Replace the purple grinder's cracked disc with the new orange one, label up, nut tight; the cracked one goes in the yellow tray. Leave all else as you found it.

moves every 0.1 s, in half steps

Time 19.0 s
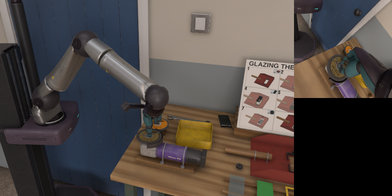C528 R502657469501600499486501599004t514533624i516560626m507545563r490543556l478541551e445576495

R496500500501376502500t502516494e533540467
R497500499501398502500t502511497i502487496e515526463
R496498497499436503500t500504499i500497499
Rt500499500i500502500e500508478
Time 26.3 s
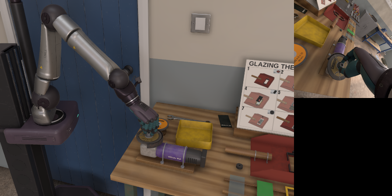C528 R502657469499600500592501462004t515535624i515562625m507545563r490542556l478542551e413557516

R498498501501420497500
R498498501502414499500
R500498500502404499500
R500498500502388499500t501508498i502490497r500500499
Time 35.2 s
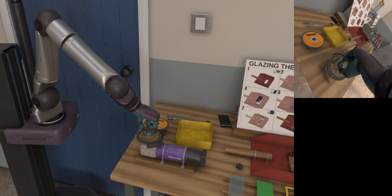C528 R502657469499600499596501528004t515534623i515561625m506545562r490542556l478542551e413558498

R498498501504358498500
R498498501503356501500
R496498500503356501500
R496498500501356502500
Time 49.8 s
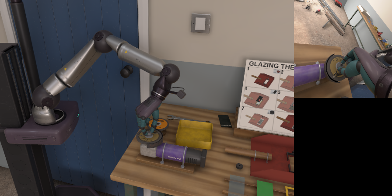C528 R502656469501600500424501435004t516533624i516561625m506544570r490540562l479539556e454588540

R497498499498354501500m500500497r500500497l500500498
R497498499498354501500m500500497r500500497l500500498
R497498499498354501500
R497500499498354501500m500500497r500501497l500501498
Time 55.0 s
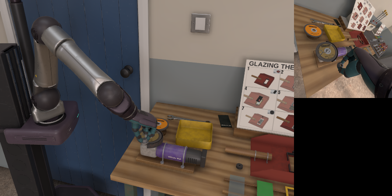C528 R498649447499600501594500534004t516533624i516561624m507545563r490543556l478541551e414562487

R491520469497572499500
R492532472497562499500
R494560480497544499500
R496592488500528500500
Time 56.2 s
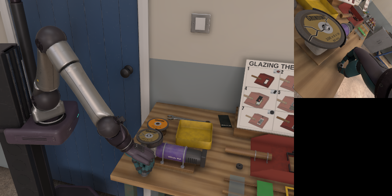C528 R498682442500600501600500497005t516533625i516561625m507545563r490543556l478541551e420568477

Rt500497500i500503500
Rt500495500i500505500
hold
Rt500495500i500502500m500499504r500499502l500499502
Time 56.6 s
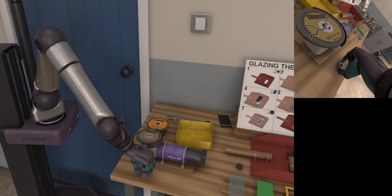C528 R497682442500600501600500497012t516528625i516566625m506545563r490543556l478541551e420568477

Ri500501501m500499506r500498506l500499503
Rt499498500i499501501m500500506r500499505
Ri499501500m500500503l501499505
Rm500500502r500500502
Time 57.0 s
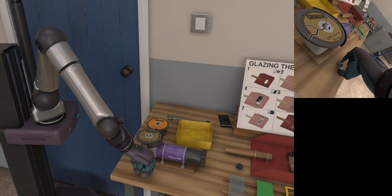C528 R497682442500600501600500497015t515525625i515568625m507544569r490541561l479540556e420568477

Rm500500502r500500502l501499504
Rm500500502r500500502l500500502
Rm500500502r500500502
Rm500500502l500500501
R498488501t500499500i500501500m500500502r500499501
R498466501500502500500m500500502r500499501
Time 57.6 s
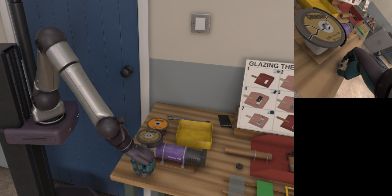C528 R497682442500600501600500497016t515525625i515568625m507543572r490541565l479539559e420568477

R498436501500508500500r500499501
R499408503500522500500m499500501
R499388503500534500500
R499374503500544500500
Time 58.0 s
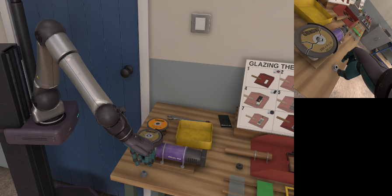C528 R498670442500600501599501487017t515525625i515569625m506543574r490540566l479539560e417563487

R499380507500552500500t500489500i500511500
R499402516500562500500t500477500i500523500
R500430527500568500500t500469499i500528500
R502458535500572500500t500474498i500522499
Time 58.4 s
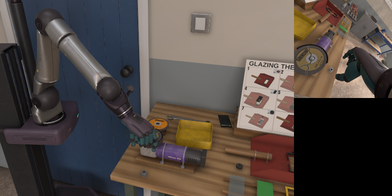C528 R498653444499600501590501456049t515503625i515592626m506543574r490540566l479539560e413557503

R505478540499572498500i500514498
R506492542499572498500
R505500545500574500500e538514595
R503504546498576501500
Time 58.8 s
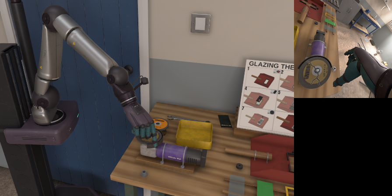C528 R498650451500600501565501424071t515488623i515606624m506543574r490540566l479539560e415558517

R505504549494580501500
R506502551488582499500
R504502552486582498500
R504502552486582498500
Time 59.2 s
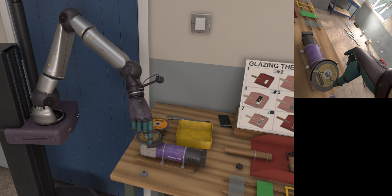C528 R499651458500600498530498405071t515488623i515606624m506543574r490540566l479539560e425564536

R504504552486582498500
R505506549487576500500
R504508543489566501500
R502506530492548502500
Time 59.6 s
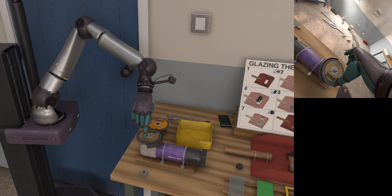C528 R501651467499599489481489402071t515488623i515606624m506543574r490540566l479539560e435576550

R499504516
hold
hold
hold
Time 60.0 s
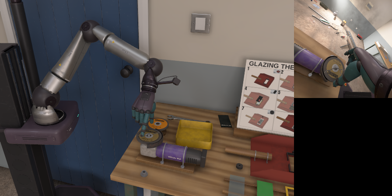C528 R501652469497599487470487406071t515488623i515606624m506543574r490540566l479539560e438579552

hold
hold
R498500496
hold
R498500496
R498500496
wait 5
Rt500497499i501504498m500501504r500500501
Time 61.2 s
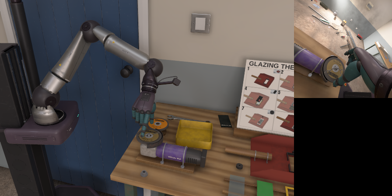C528 R501652469496599487470487405071t515488623i515606624m506543574r490540566l479539560e439579552

Rt500490495i503512494m499510522r499501513l500500502
Rt500483490i504519488m498542539r497519539l499505527
Rt500480486i505521486m498573531r494561546l495536545
Rt499487489i503514489m500570511r497587522l490576526
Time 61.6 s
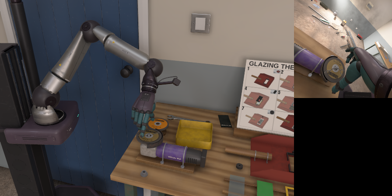C528 R501652469496599487470487405096t515474616i518619617m503568609r489548596l479539578e439579552

Rt500494494i502507493r500568498l489577497
Rt500498497m500519493l496547479
Rm500508496r502509494l501515486
R497502499t500503503i500494505m500497504r501497504l504495504
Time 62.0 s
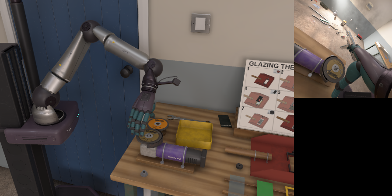C528 R501652469496599487470487405096t515464607i521629607m504629609r487629606l469621588e439579552

R497522499t500510509i500488510m500489509r500490509
R496546497i500497502m500498501r500495505l501500500
R498560496t500500501i500496502m500497502r500496502l500501499
R498562496t500500499i500497503m500497503r500497502
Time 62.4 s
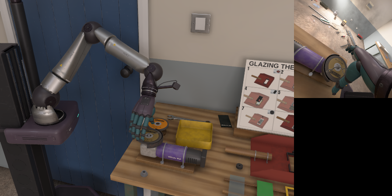C528 R501658469496599487470487405096t515472615i521622613m504623614r488622612l472616593e441582552

R499542498t500500499i500496503m500496503l500499501
R496524497t500503501i500497502m500497502
hold
Rt500504503i500495504m500494504r500495503l500496503
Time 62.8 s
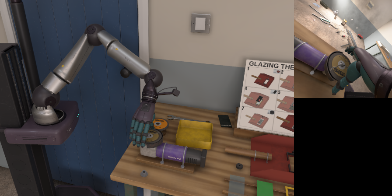C528 R501663469496599487470487405096t515473614i521618616m504619617r488619614l472615594e443584553

Rt500508505i500489507m500489507r500487507l500489508
R499498498t500510506i500488507m500489507l500489508
Rt500510506i500486505m500488504r500489504l500490506
Rt500508504i500487502m500488501r500490501l500492505
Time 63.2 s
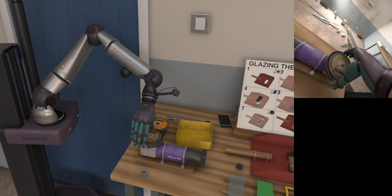C528 R501663469496599487470487405096t515482620i521607624m504608625r488607621l472604602e443584553

Rt500508503i500491501m500488500r500487500l500494503
Rt500501500i500500501m500488500r500488500
Rt501519505i500489503m500498501r500497500l500497501
Rt501538504i500477502m500496500l500498501
